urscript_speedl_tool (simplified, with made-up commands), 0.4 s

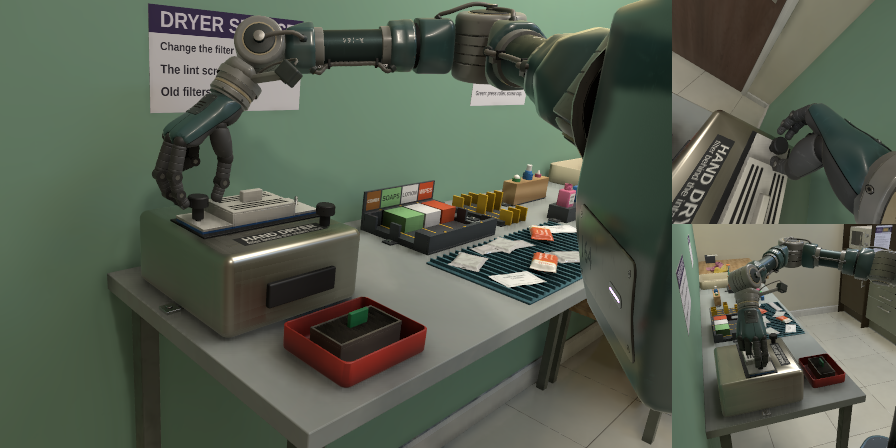R -173 209 753, 2 100 1, -78 2 -62, 36, tips 15 21 124, 24 72 126, 5 72 126, -10 41 59, -22 41 53. Base. Camera 372, 2 30 95, 100 -8 0

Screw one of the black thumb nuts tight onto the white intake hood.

speedl(in_tool([0.001, 0.003, 0.003, 0.01, 0.00, -2.05]), a=5)
rq_move(156)
set_thumb([-0.002, 0.003, 0.000])
set_index([0.000, 0.000, 0.000])
set_middle([0.002, -0.004, 0.000])
set_ring([0.000, -0.004, 0.012])
set_little([0.001, -0.003, 0.011])
set_base([0.000, 0.000, 0.000])
